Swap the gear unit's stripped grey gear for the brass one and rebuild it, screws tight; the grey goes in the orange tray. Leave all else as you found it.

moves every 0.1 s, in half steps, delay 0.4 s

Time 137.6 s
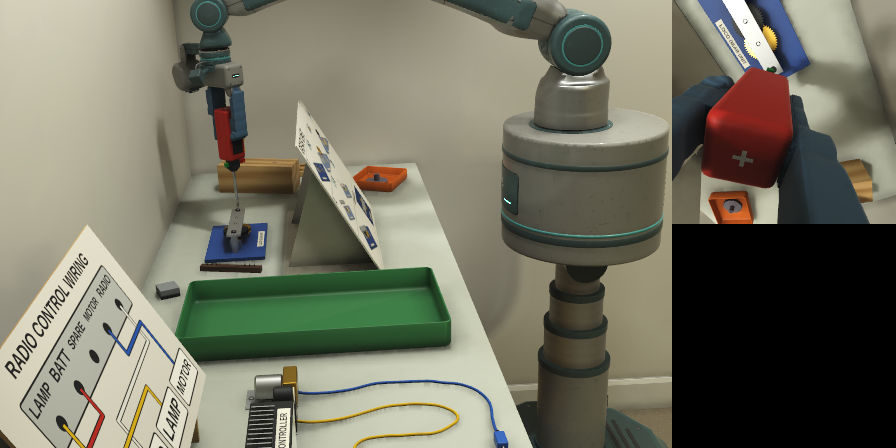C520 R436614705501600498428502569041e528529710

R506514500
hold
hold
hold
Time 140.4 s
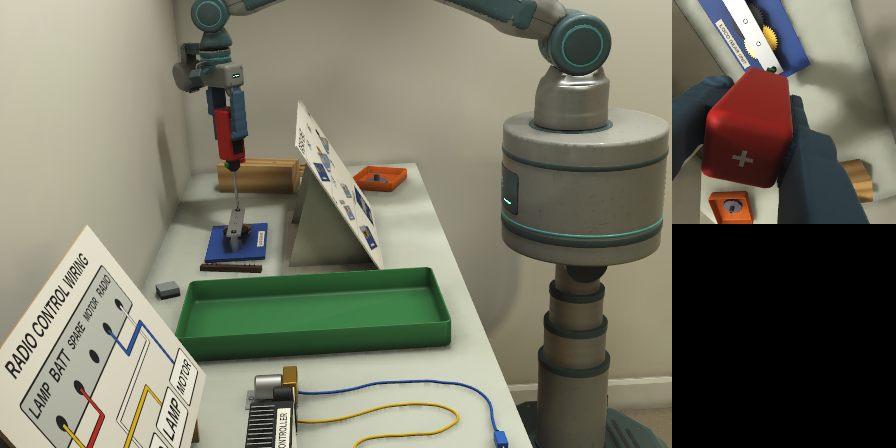C520 R436614705501600498428502569041e528529710

hold
hold
hold
hold
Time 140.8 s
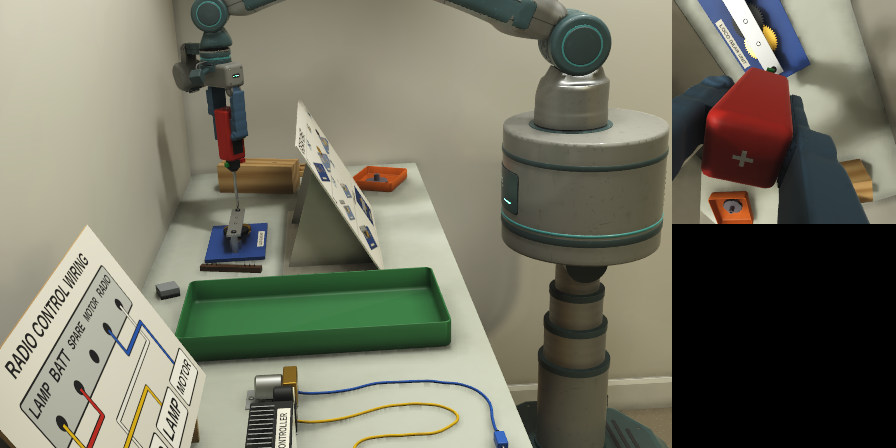C520 R436614705501600498428502569041e528529710

hold
hold
hold
hold
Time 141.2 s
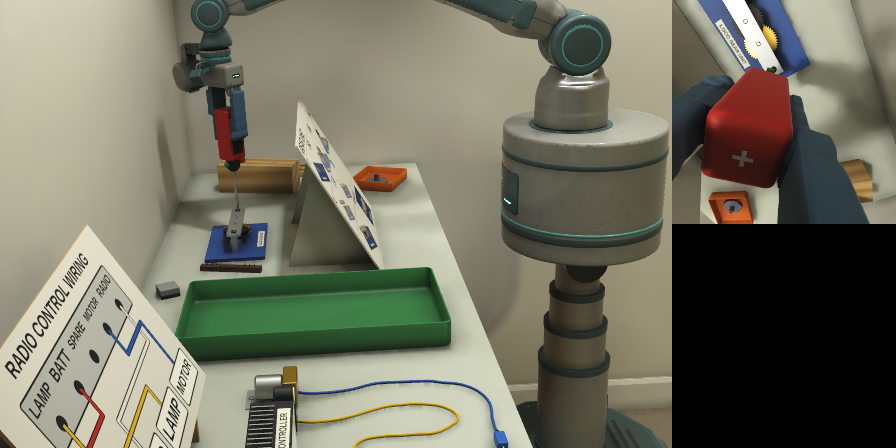C520 R436614705501600498428502569041e528529710

hold
hold
hold
hold
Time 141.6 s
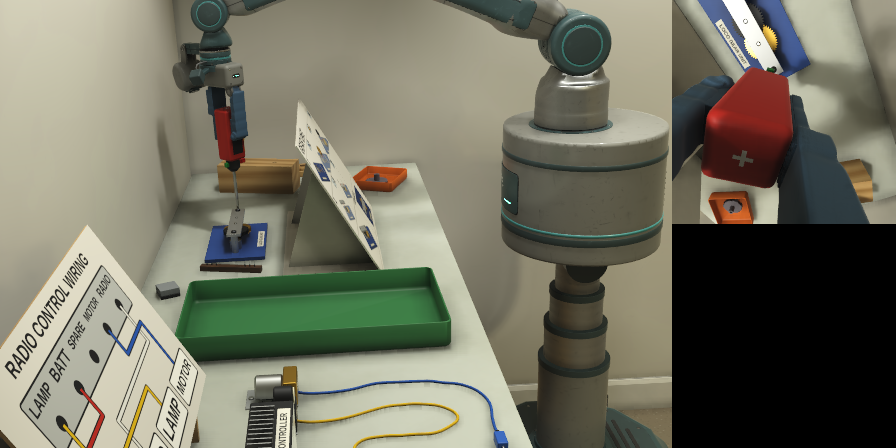C520 R436614705501600498428502569041e528529710

hold
hold
hold
hold
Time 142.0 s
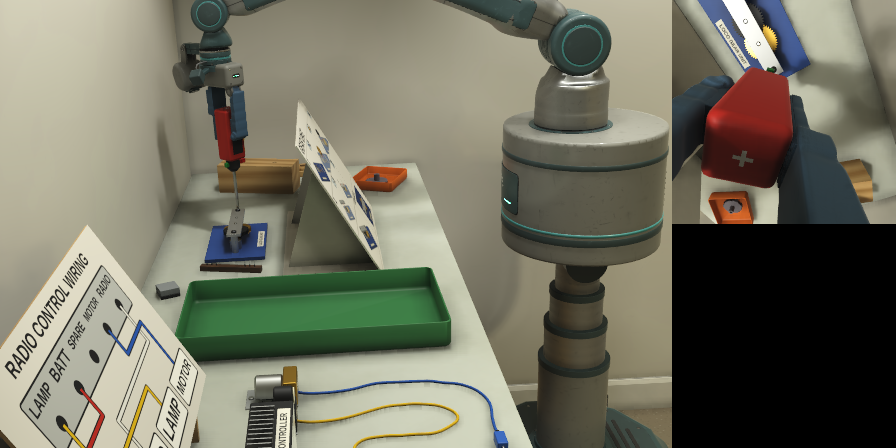C520 R436614705501600498428502569041e528529710

hold
hold
hold
hold
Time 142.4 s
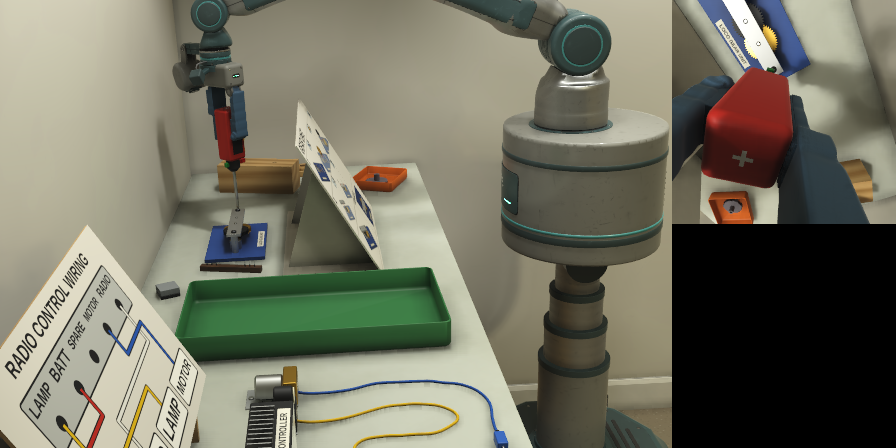C520 R436614705501600498428502569041e528529710

hold
hold
hold
hold
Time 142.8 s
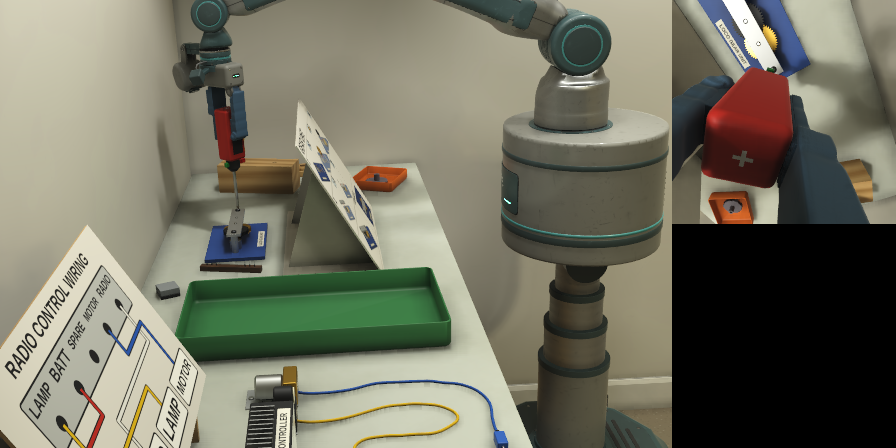C520 R436614705501600498428502569041e528529710

hold
hold
hold
hold
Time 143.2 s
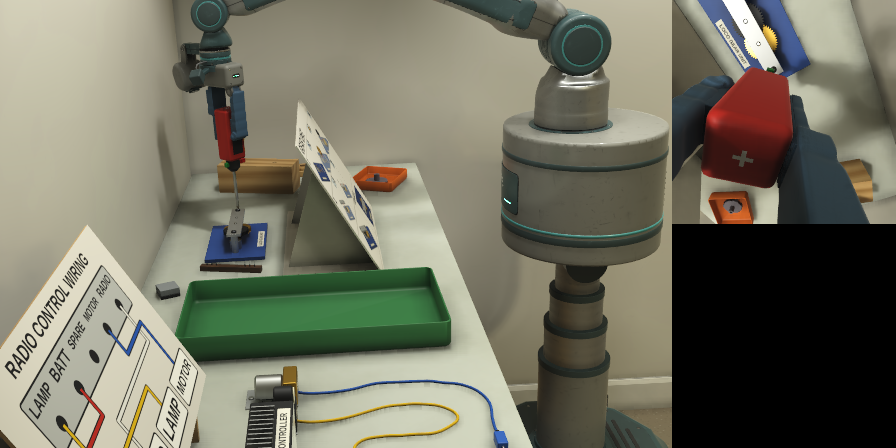C520 R436614705501600498428502569041e528529710

hold
hold
hold
hold
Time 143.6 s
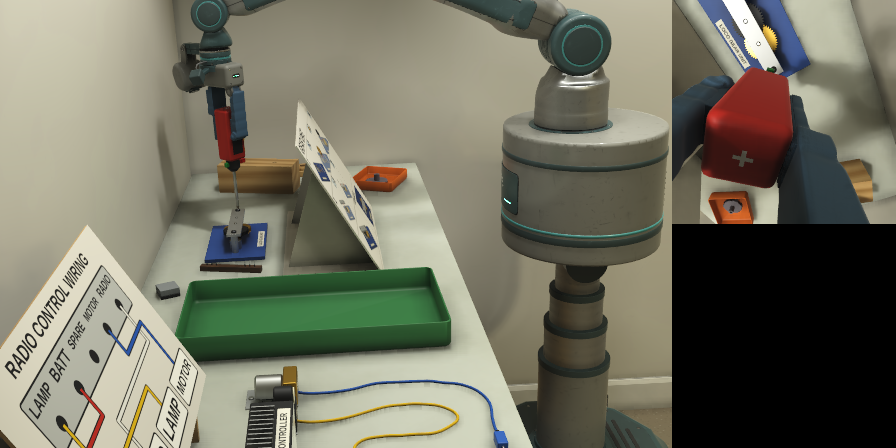C520 R436614705501600498428502569041e528529710

hold
hold
hold
hold
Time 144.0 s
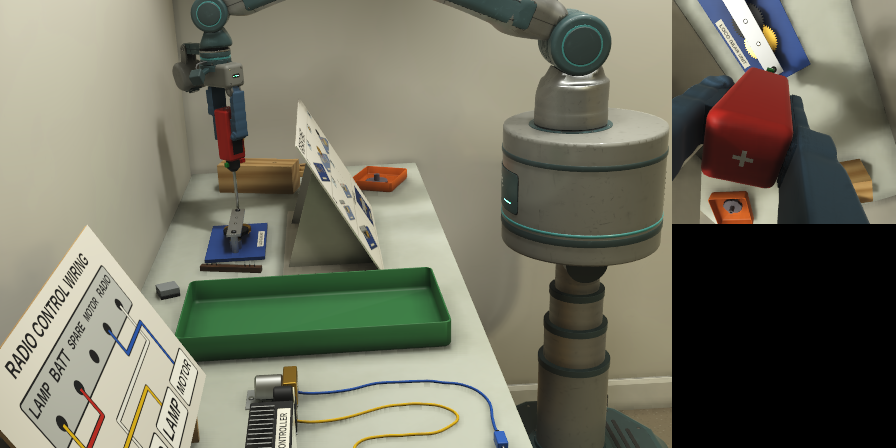C520 R436614705501600498428502569041e528529710

hold
hold
hold
hold
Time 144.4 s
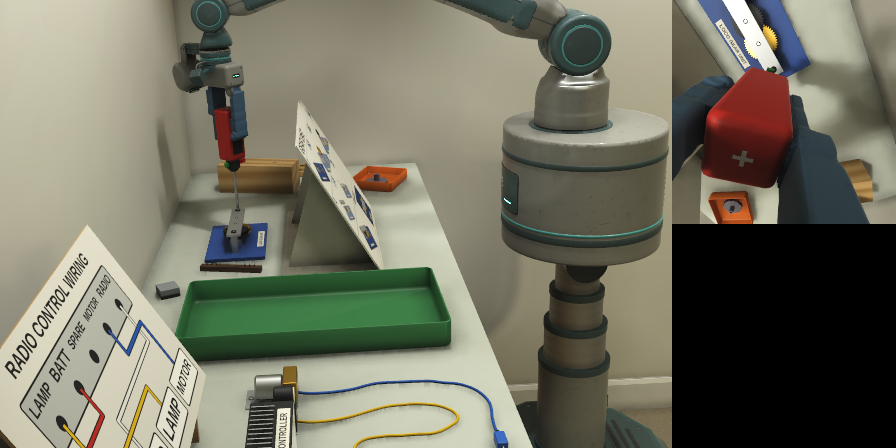C520 R436614705501600498428502569041e528529710

hold
hold
R503508500
R503498500
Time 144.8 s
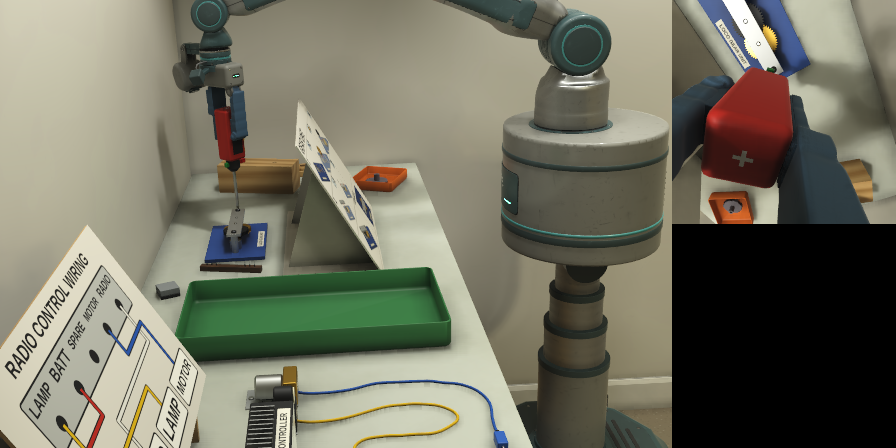C520 R436614705501600498428502569041e528529710

R506490500
R506484500
R506482500
hold
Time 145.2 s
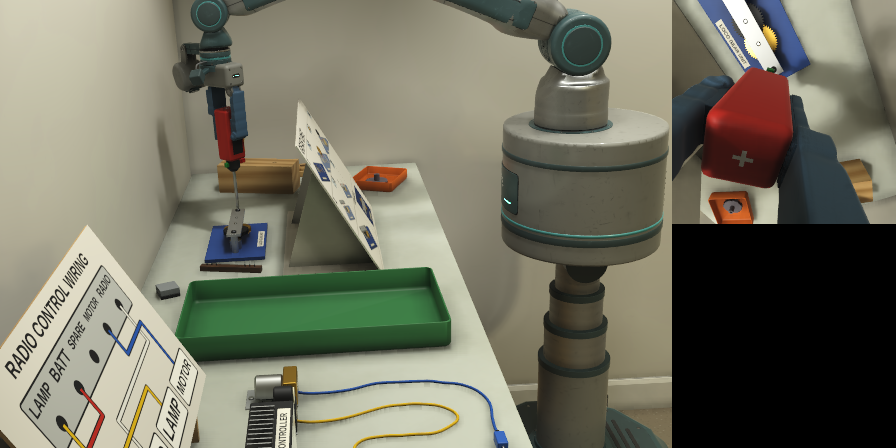C520 R436614705501600498428502569041e528529710

hold
R503494500
hold
hold
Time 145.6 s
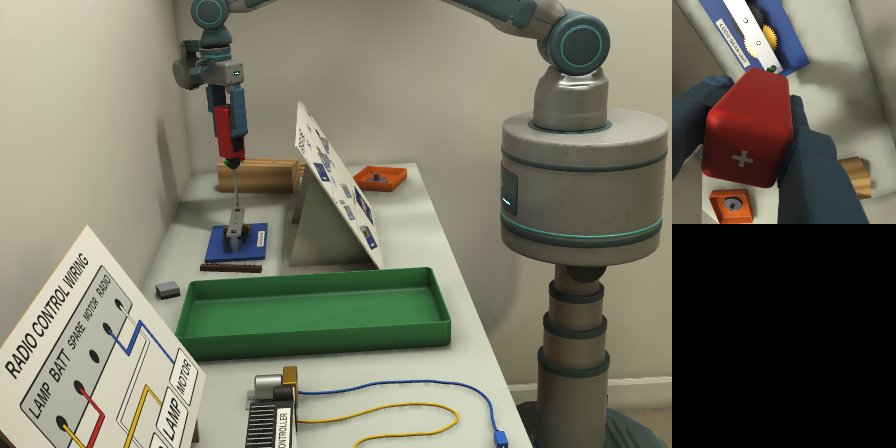C520 R436612705501600498428501569041e529527710

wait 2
R503502503
R501508504
R501510501
R503510500
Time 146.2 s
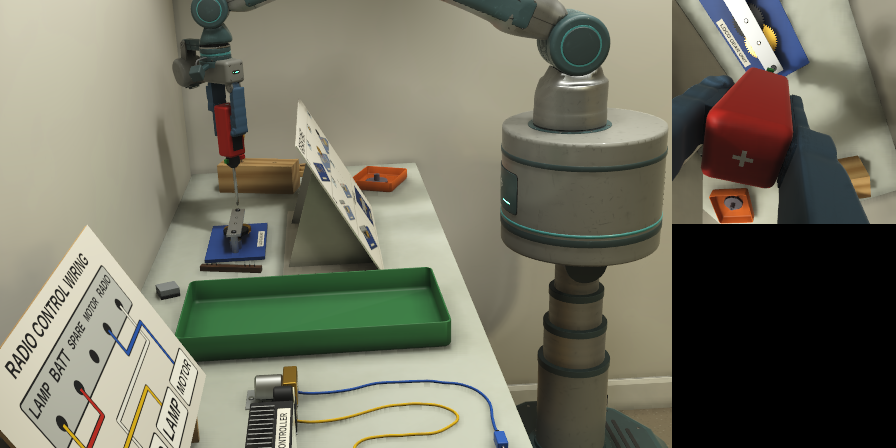C520 R436612705501600498428501569041e529527710

R503510500
R503512500
R503514500
R504516499
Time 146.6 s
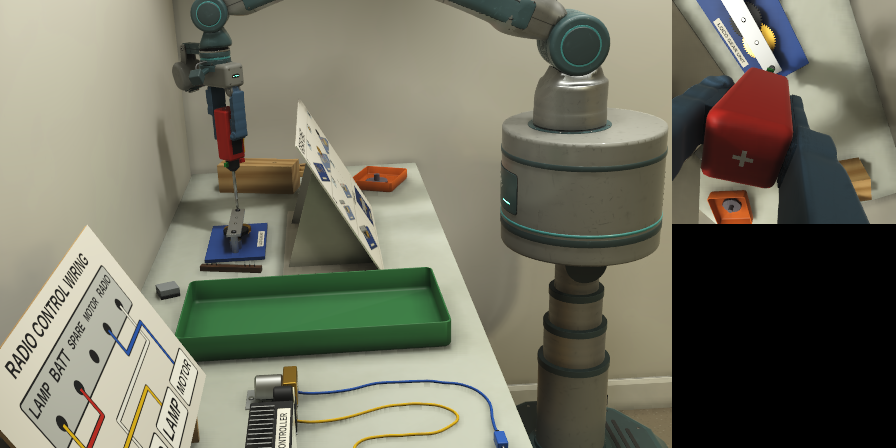C520 R435614705501600498428502569041e529528710

hold
R504516499
hold
hold
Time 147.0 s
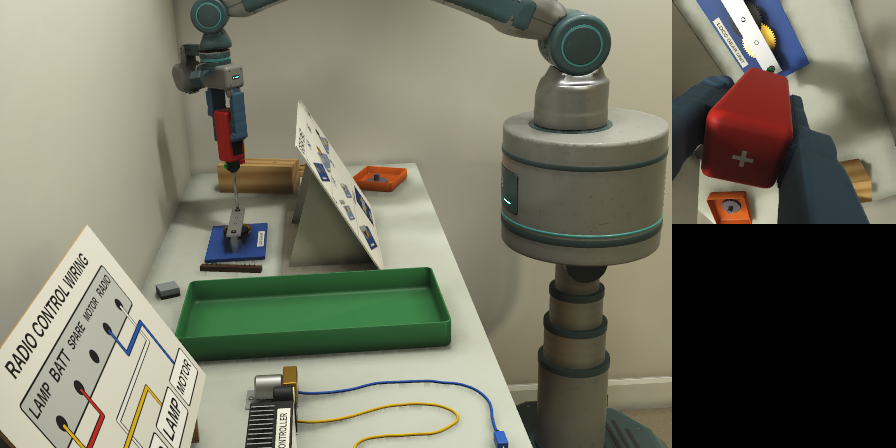C520 R435614705501600498427502569041e528529710

hold
hold
hold
hold
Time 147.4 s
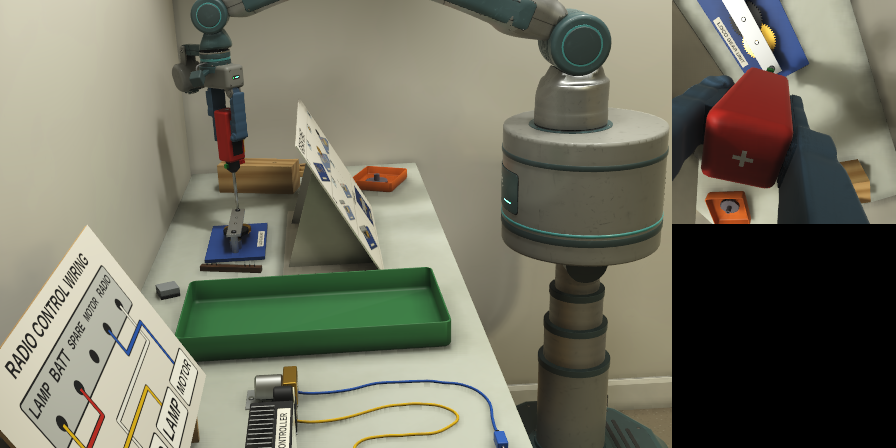C520 R435614705501600498427502568041e528529710

hold
hold
R504514499
hold
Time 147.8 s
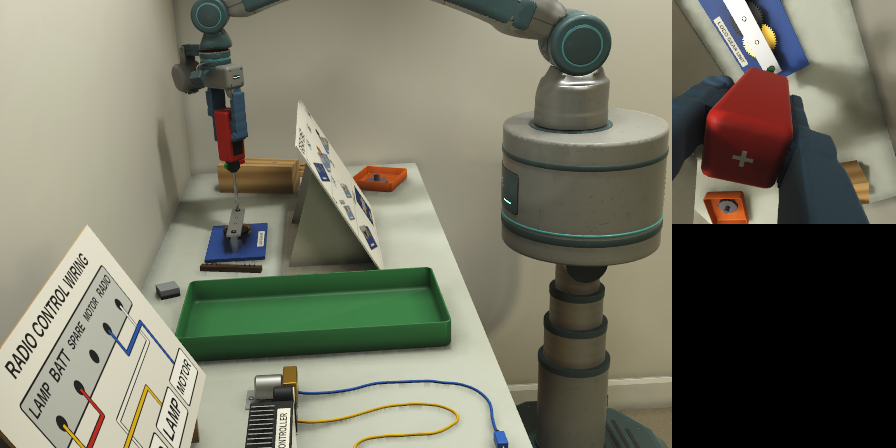C520 R435614705501600498426502567041e528529710

hold
R504502499
R504488499
R504474499
R506462503500504503500
R505454514498502510500
R505454531499498520500
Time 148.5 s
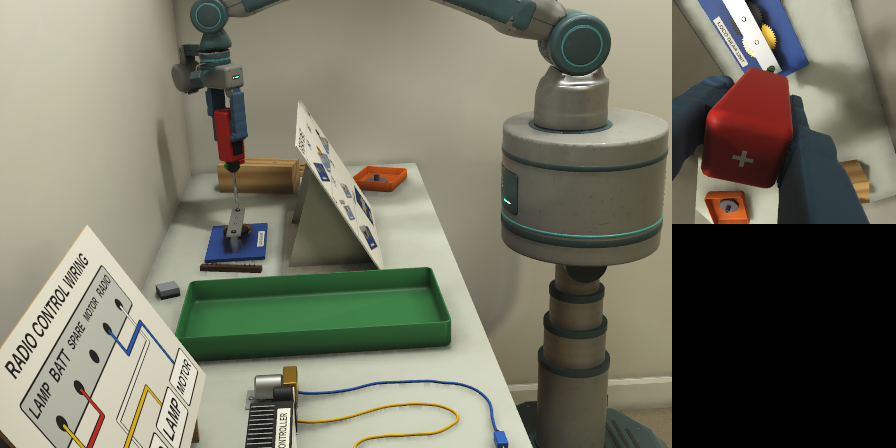C520 R435614705501600498426502568041e528529710

R507450551505494534500
R510440564507490543500
R511426573510490547500
R512420578512490550500
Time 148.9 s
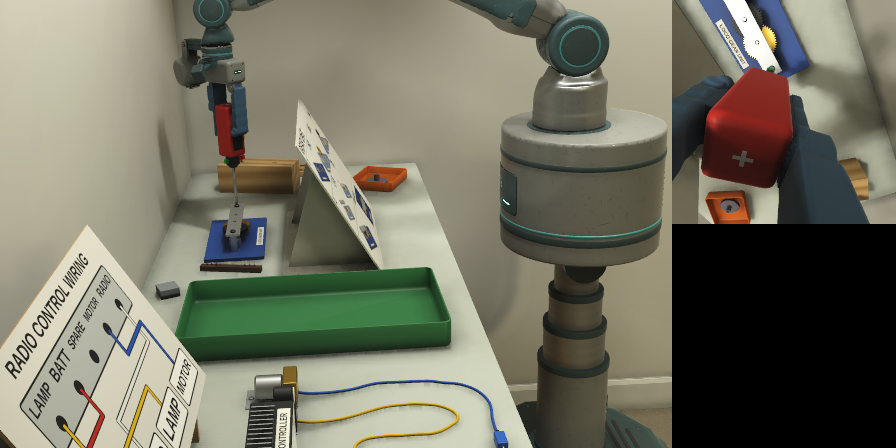C520 R436611706497600497427500568041e531525711

R517422575512486549500
R528446578518484546500
R532454577525482541500
R536458578530480529500
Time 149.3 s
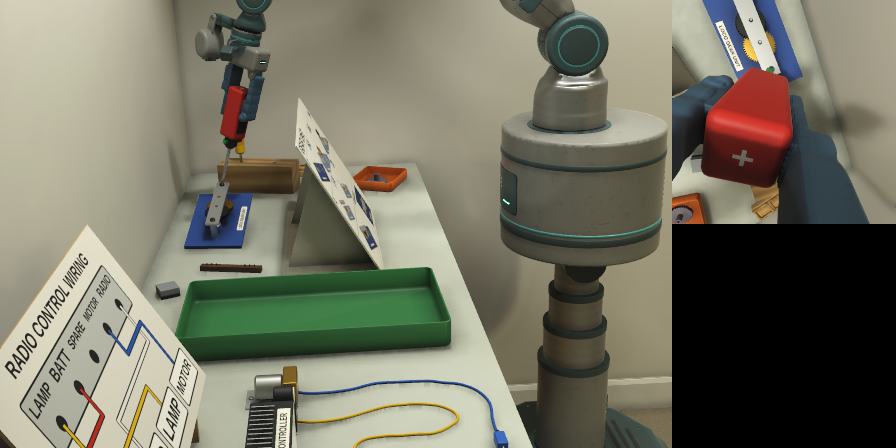C520 R437601720465593503426470561041e546503715

R532480586526482503500
R526498595521484476500
R519510596512488459500
R514514588504490450500
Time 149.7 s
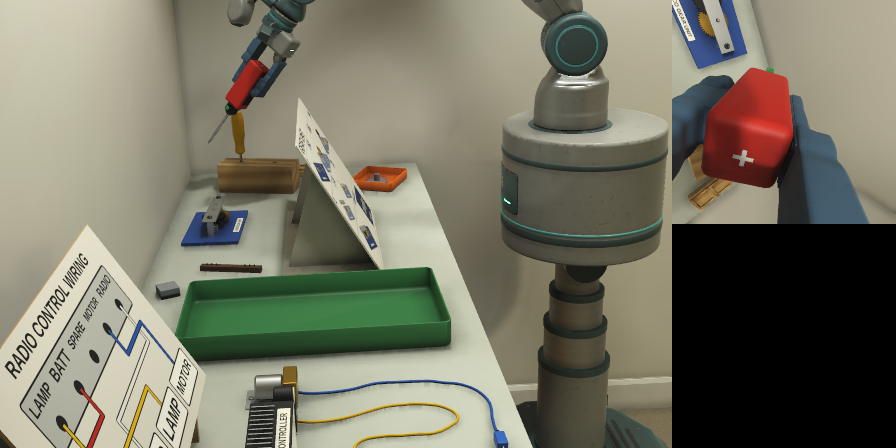C520 R443589737435576509434439544041e563489720

R512518580498492448500
R510520572492492448500
R510524568490492451500
R509530564489492453500
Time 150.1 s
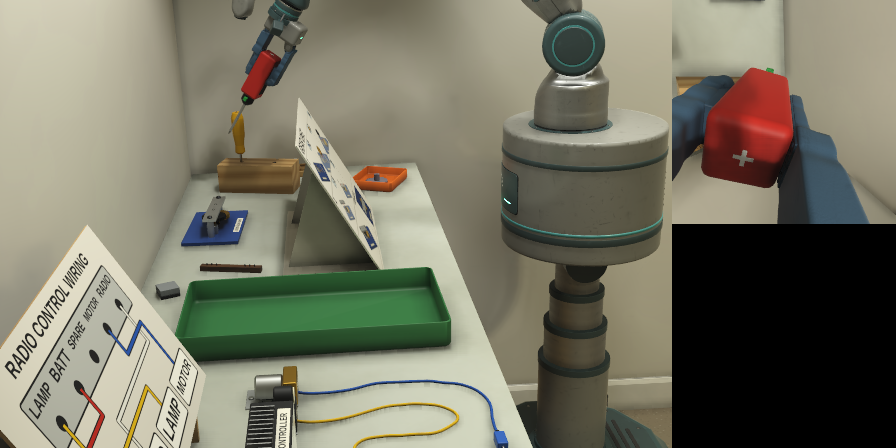C520 R448589757449585512419448528041e564489727

R509538551490492463500
R509542535492494475500
R505536515495498487500
R505526503
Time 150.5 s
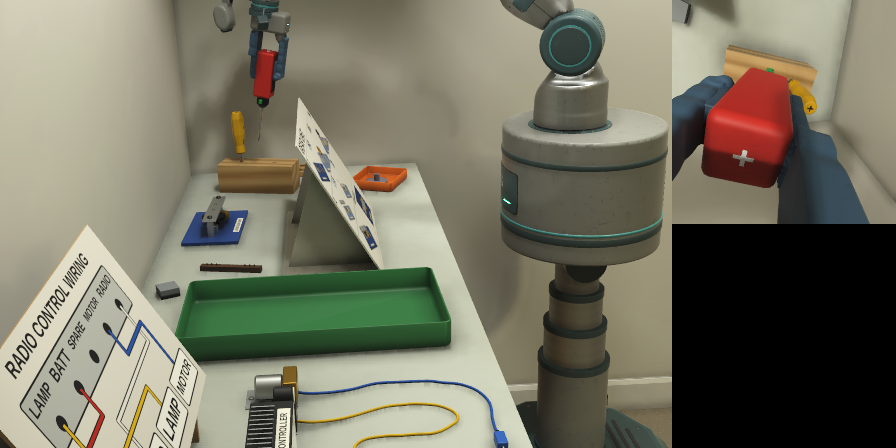C520 R449595773485599503404484524041e549505738

R505514497
hold
R502498498
hold
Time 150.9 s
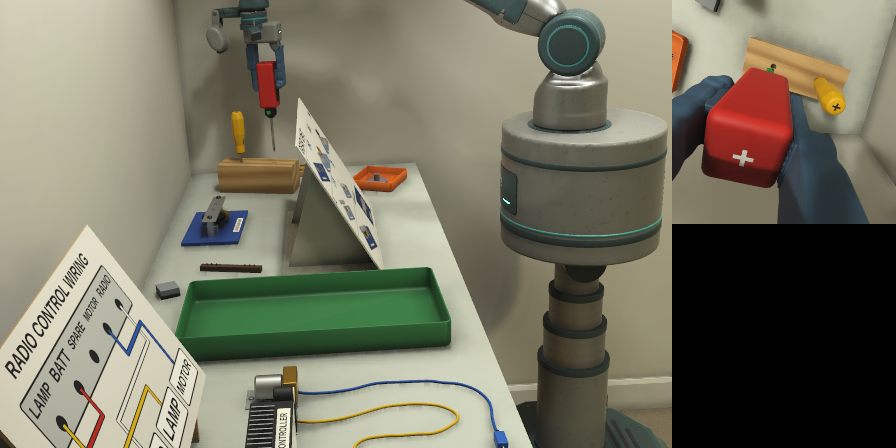C520 R450603780501600498402501521041e538524747

hold
hold
hold
hold
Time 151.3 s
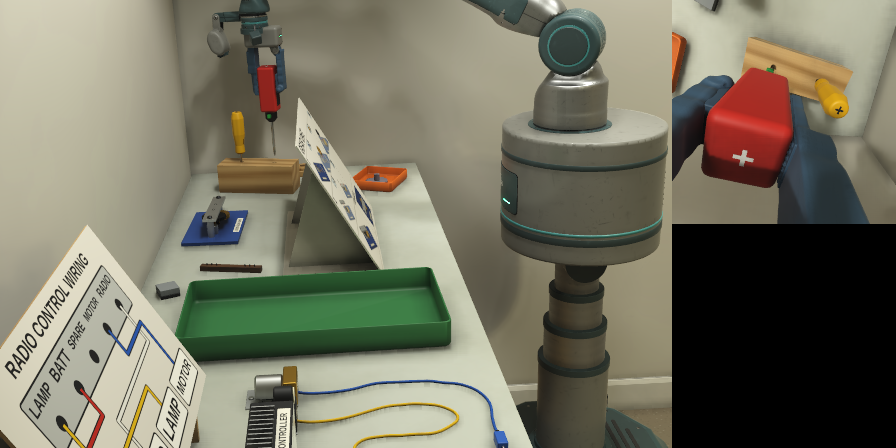C520 R450606780501600498402501521041e537525747

R505496495
hold
R503494495
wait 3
R502506500
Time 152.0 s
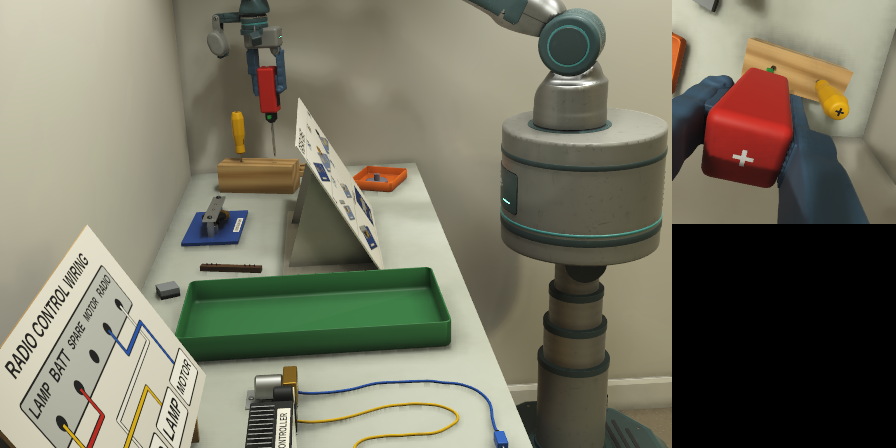C520 R450606780501600498402501521041e537524747

R500516502
R500522500
R502526498
R503534497
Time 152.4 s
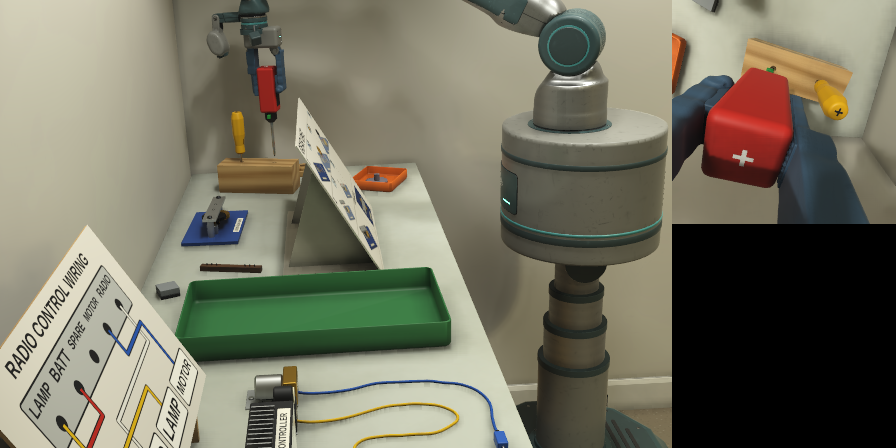C520 R450606780501600498402501521041e537525747

R503544497
R503548497
R503544497
R502530498
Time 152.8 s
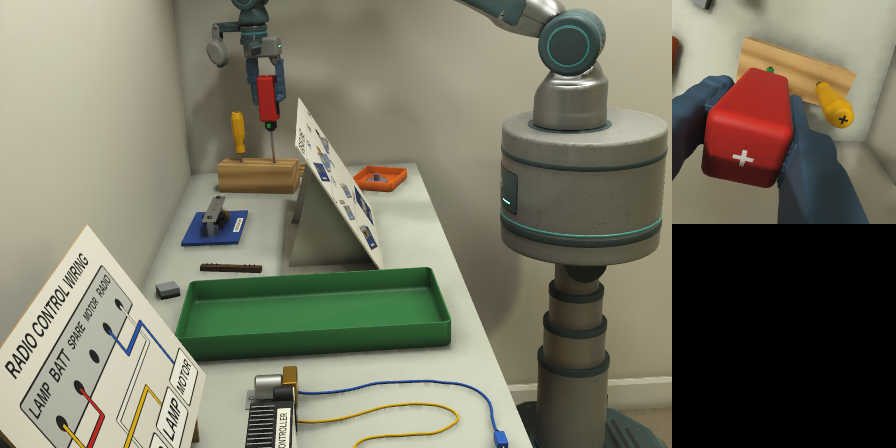C520 R449613780501600498402501521041e536527747

R503518497
R503506497
hold
hold
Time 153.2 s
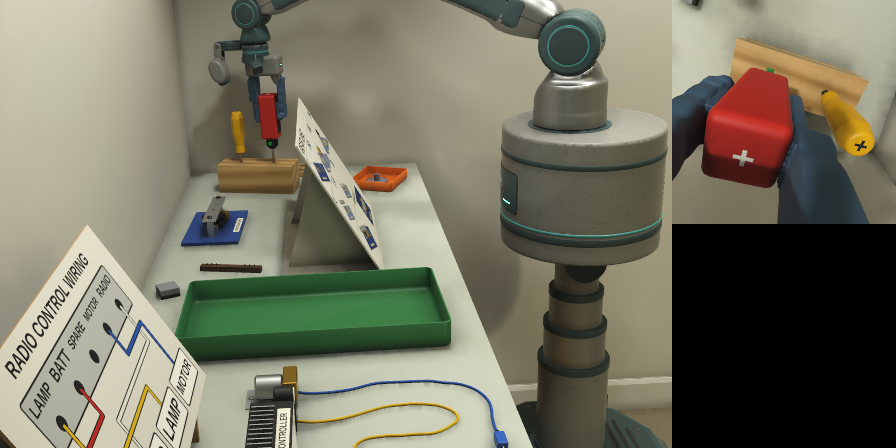C520 R449623780501600498402502521041e534531748

R502496500500500502517
hold
hold
R502498498
hold
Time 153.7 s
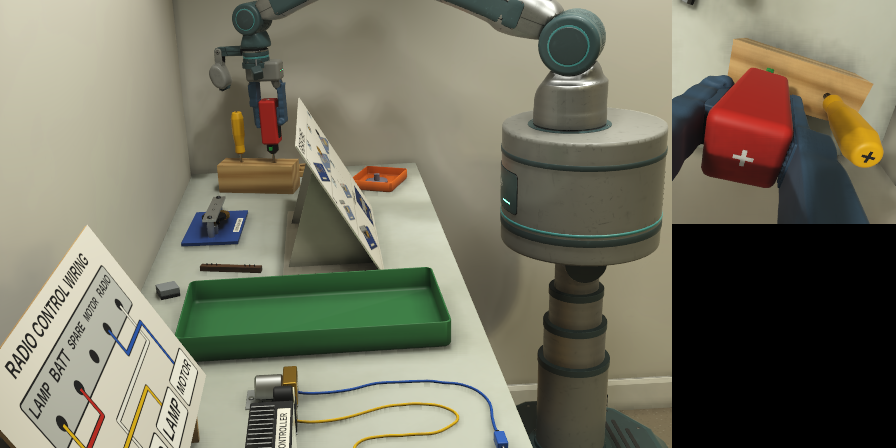C520 R449626780501600498402501521041e534532748

hold
R502490498
R498476498
R498456498
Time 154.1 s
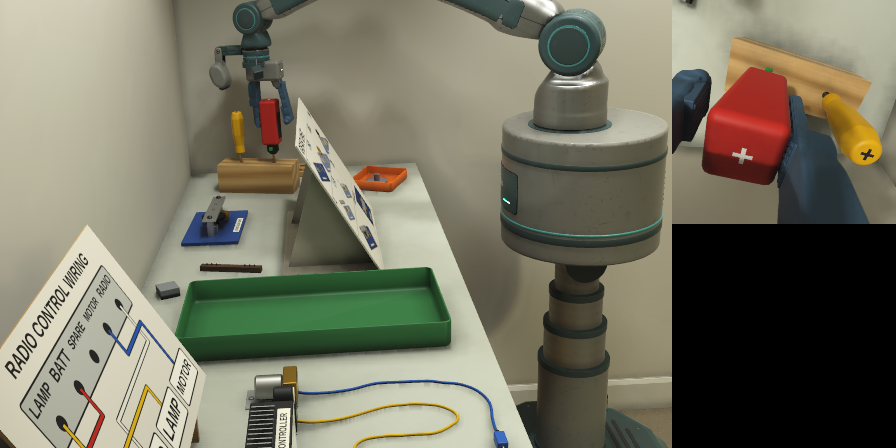C520 R449625780500600498402501521058e534532748

R500436498
R503428497
R503436497
R502452491500494498486
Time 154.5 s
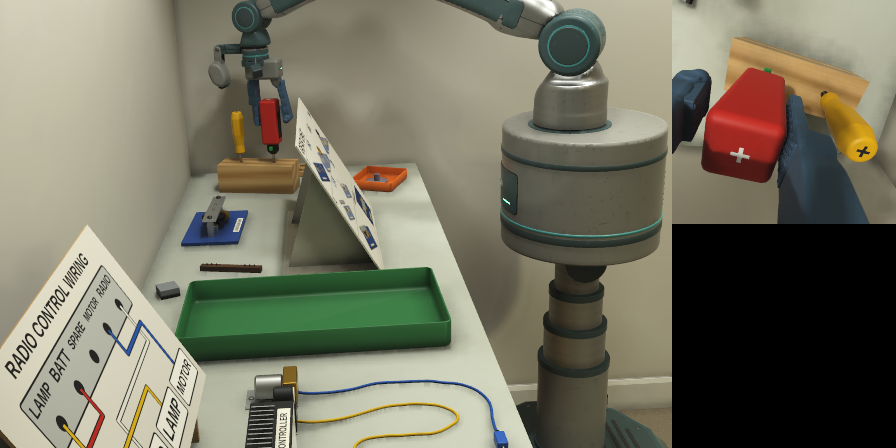C520 R449625780500600498402501521058e534532748

R502472481500482498500
R500480461500464500500
R501476439500446502500
R501470422500430502500
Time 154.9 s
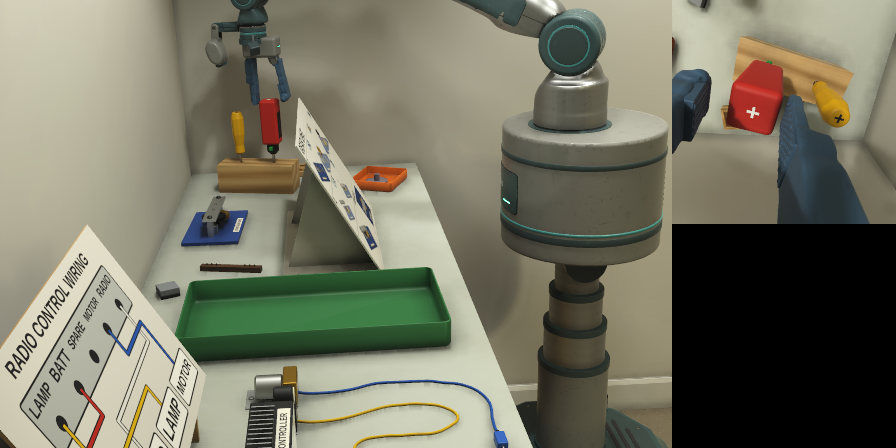C520 R448612780500600498402500521058e536527747

R498470412500418500500
R493478411498414500500
R491492416497412501500
R486508423497412501500
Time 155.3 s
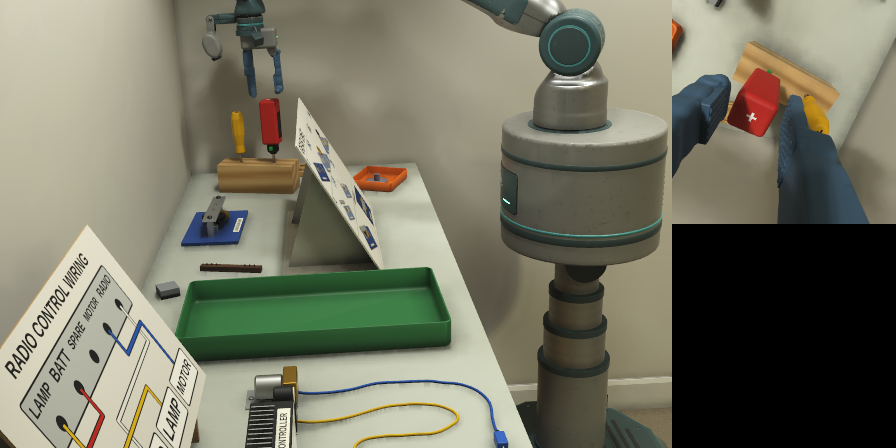C520 R448605772501600498400501495044e536523743

R482518428499412502500
R477532430498412501500
R476542433498412501500
R474550439498412501500
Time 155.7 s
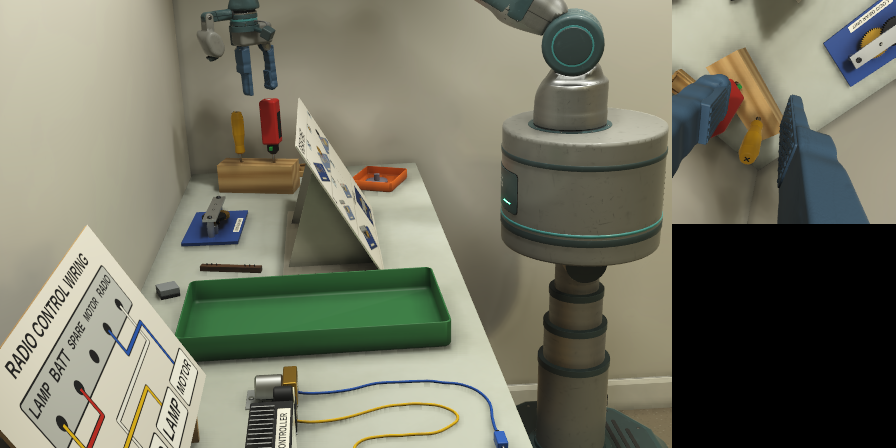C520 R446601754501600499423500436044e537518733

R472554447498412500500
R474558451498412500500
R479558457500412500500
R483558466499412502500
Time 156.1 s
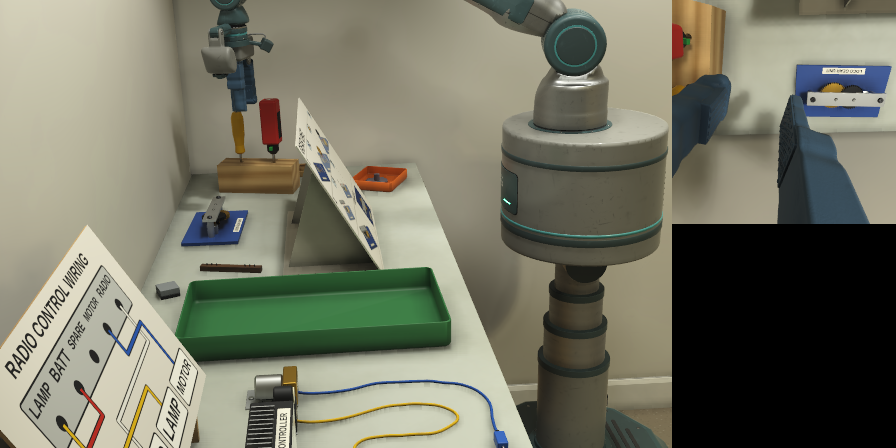C520 R442607741501600499472500404044e533523726

R487560476497412501500
R492564484497412500500
R494566491499412501500
R496564498498416501500
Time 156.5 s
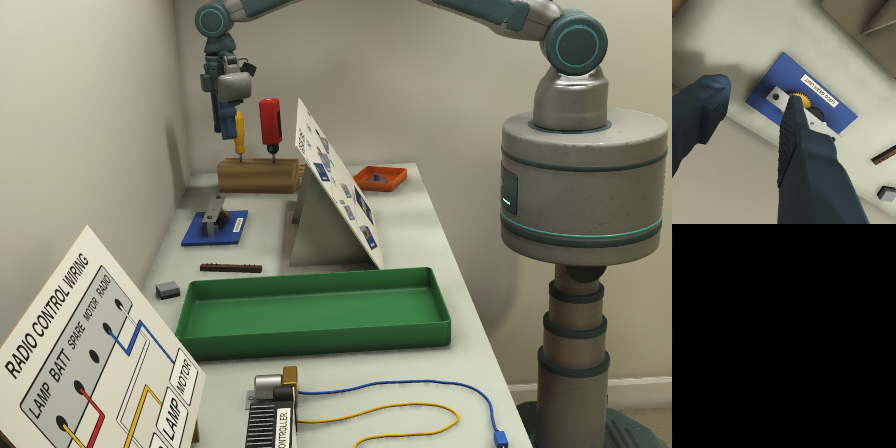C520 R435621728502600500545499411044e526534721

R500562500498424501500
R501554502498444501500
R502540500500472500500
R504524500500492502500
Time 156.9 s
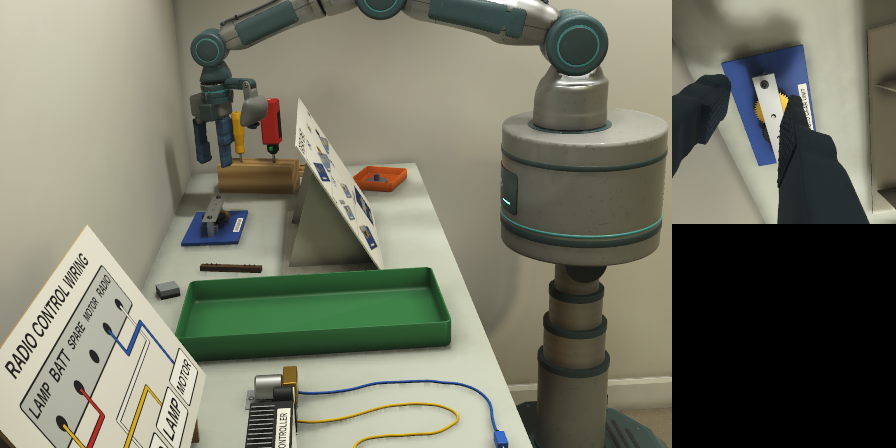C520 R432636724502600500591498458044e523544719

R504510498500498502500
hold
hold
hold
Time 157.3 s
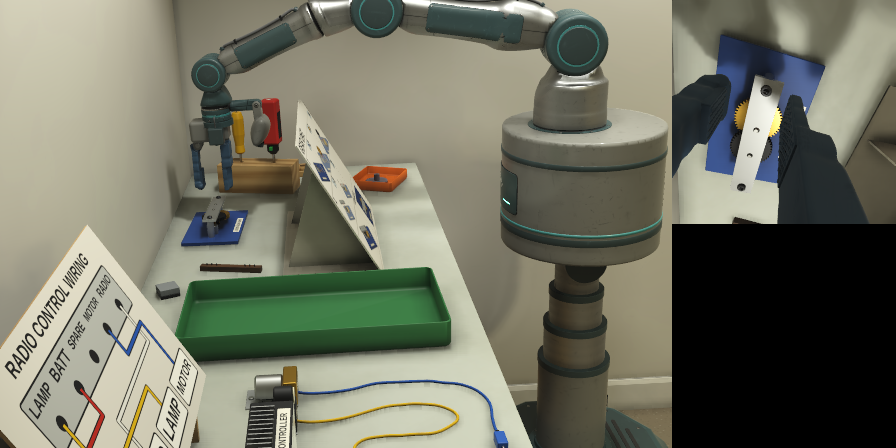C520 R431648724502600500600498499044e521553720

hold
R504496502
hold
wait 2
R502510500
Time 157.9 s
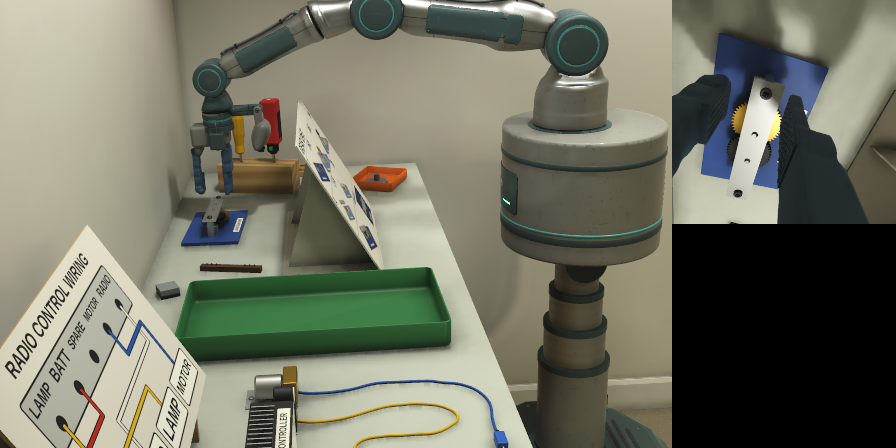C520 R431650724501600500600499500044e521553719

R500524500500502500500
R500532500
R502528500
R502520500
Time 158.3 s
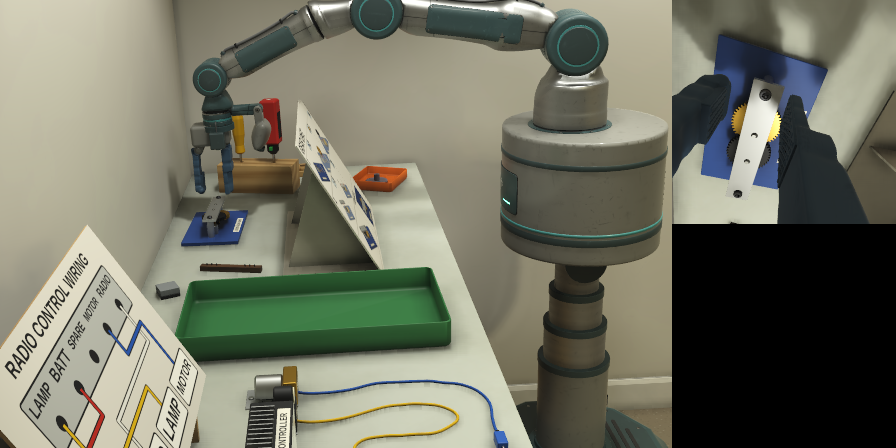C520 R431649725501600500600499500044e521553720

R500512500
hold
hold
R502498498500500500460
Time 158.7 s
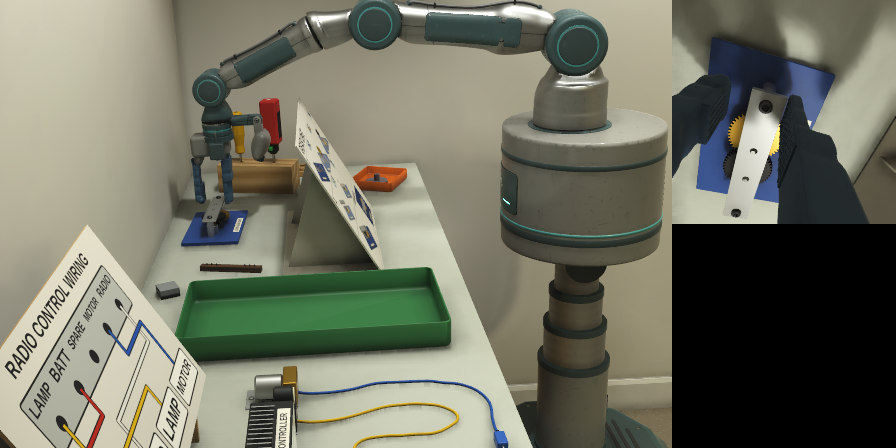C520 R431656725502600500600498499044e520558720

R502498498500500500460
R500498498500500500460
R500498498500500500463
hold
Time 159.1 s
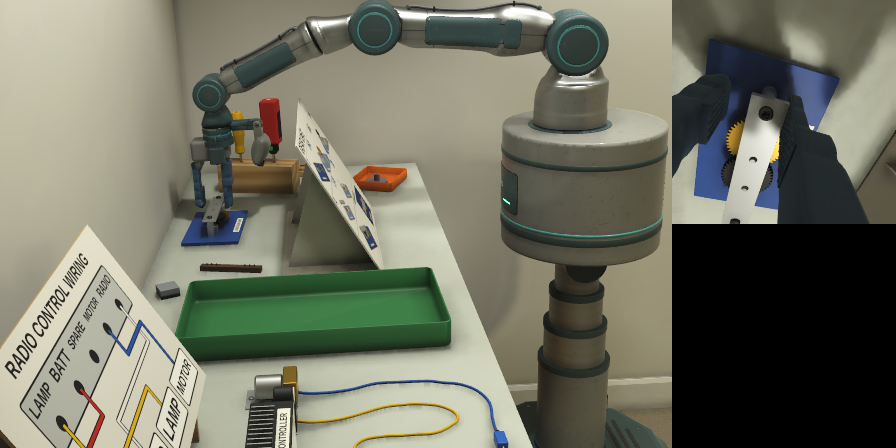C520 R430658725502600500600498499044e519561720

hold
hold
hold
hold
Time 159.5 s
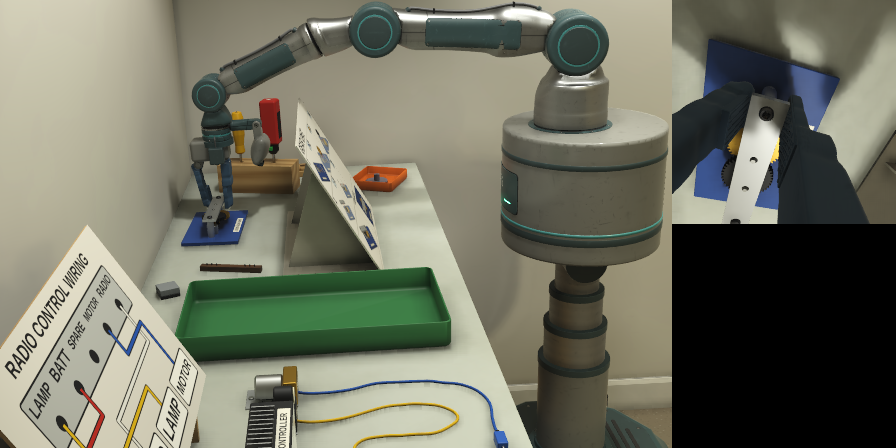C520 R430658725502600500600498499026e519562720

hold
R508498486
R514498472500498502500
R521498456500496500500
R525498447500494500500
R525498447500492500500
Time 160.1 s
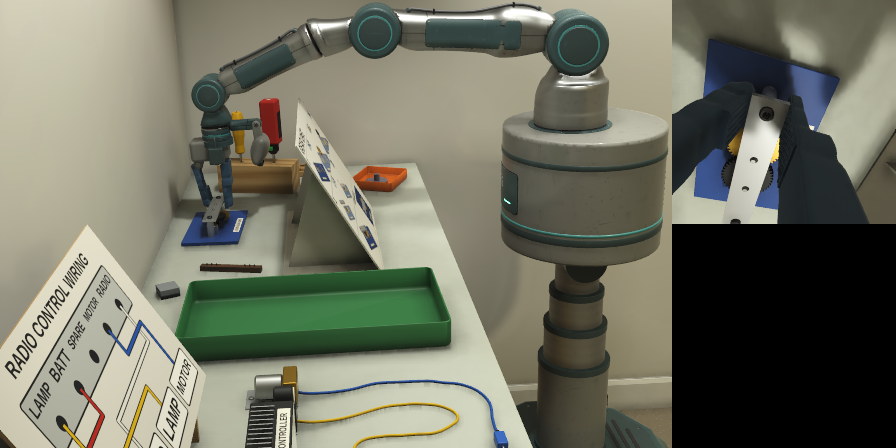C520 R430658725502600500600498499025e519563720

R523498452
R524498454500494500500
R524498452500492500500
R524498450
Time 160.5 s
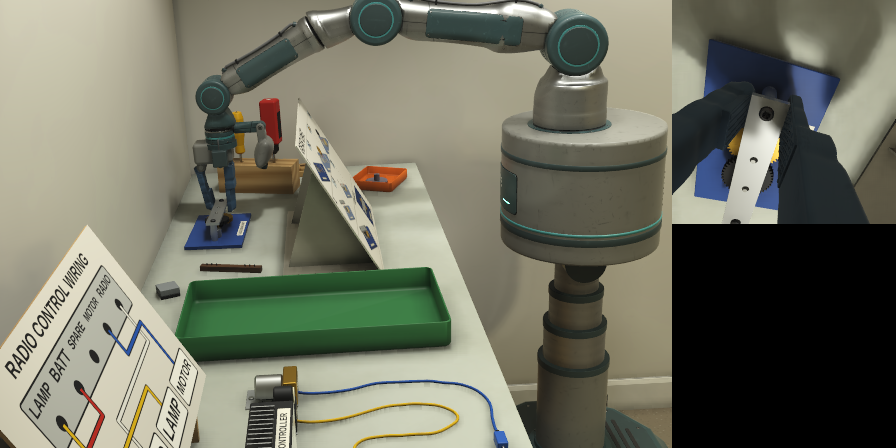C520 R433658718502600500600498499026e520555717

R523498452500494500500
R521498456500494500500
R519498462500494500500
R515498474
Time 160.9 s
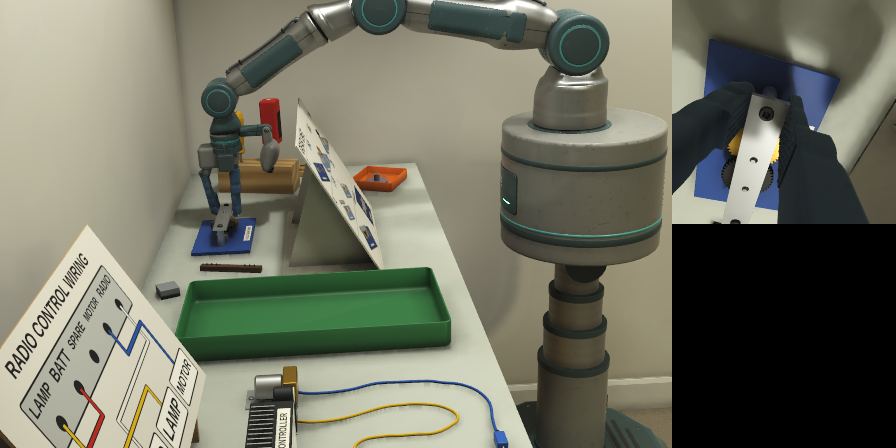C520 R437658710502600500600498502026e521549712

hold
hold
R502496500500500500500
hold
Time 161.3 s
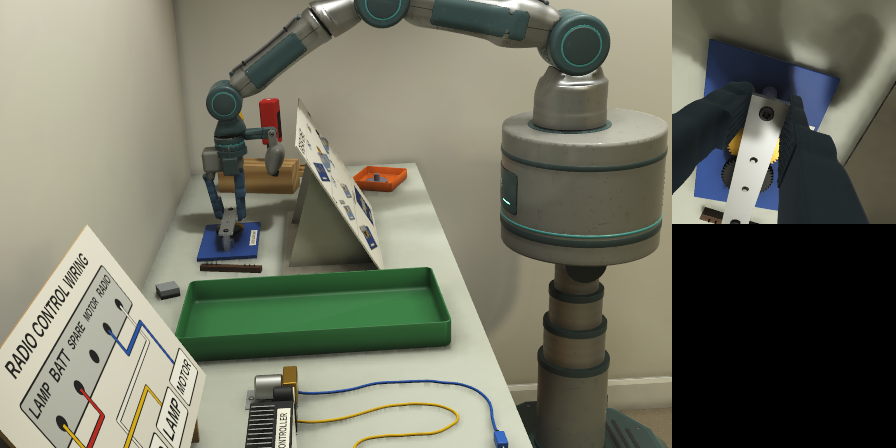C520 R440658703501600500600499504026e522546708

hold
hold
R504496498500500500516
hold
hold
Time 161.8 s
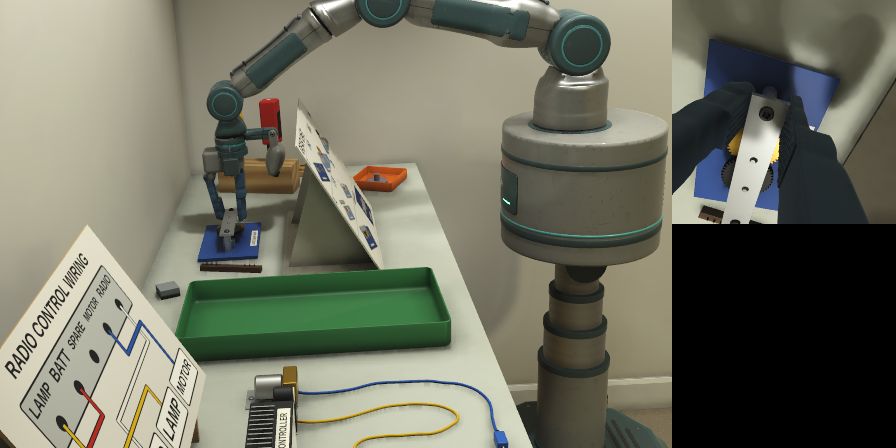C520 R440658702501600501600498504026e522545708

hold
R502498500
hold
R502498502
R506496510500498500500
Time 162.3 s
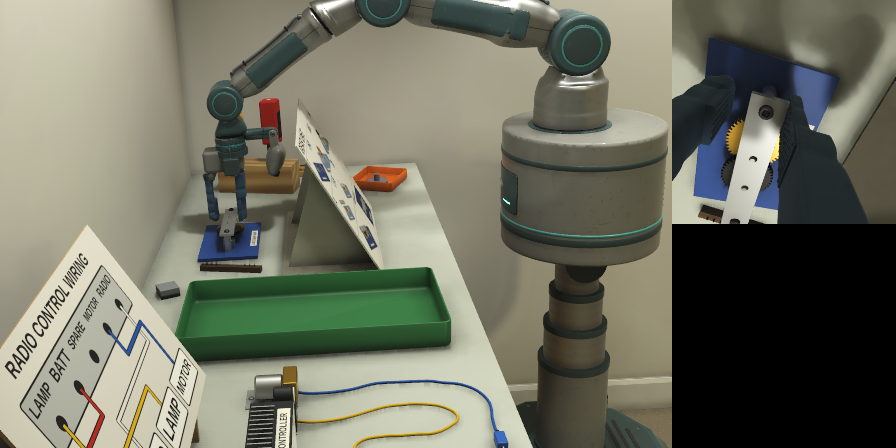C520 R440658702502600501600498504042e522545707

R507494524
R504488538
R498480550
R489462556500502500500
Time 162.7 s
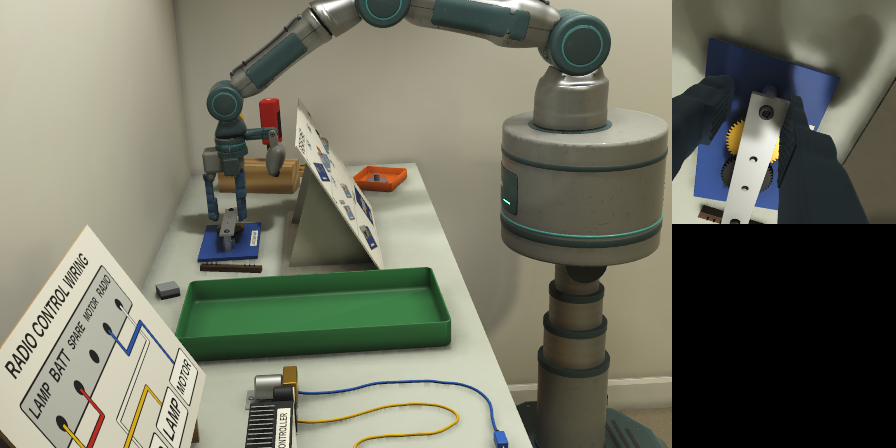C520 R440658702502600501600498504042e522545707

R481446555
R478426545500500502500
R481414533
R483402521
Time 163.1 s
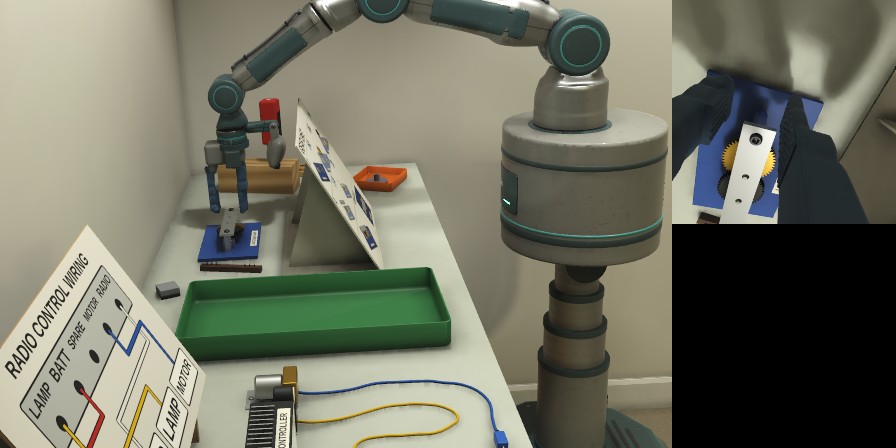C520 R440655711502600501600498505042e523544712

R485398513500500504500
R496396508501500512500
R510396506501500522500
R526402505503500534500
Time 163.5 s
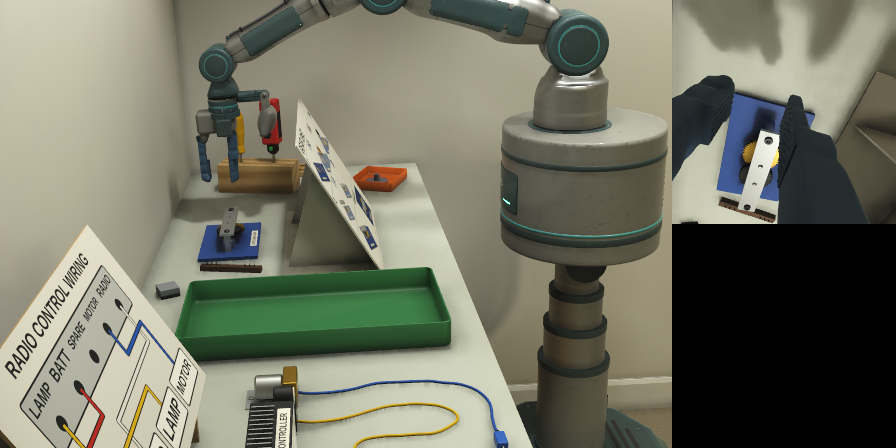C520 R435641720501600500600499505042e524540717

R538410504502500542500
R546420500504498548500
R548428498504498550500
R554432496504500550500
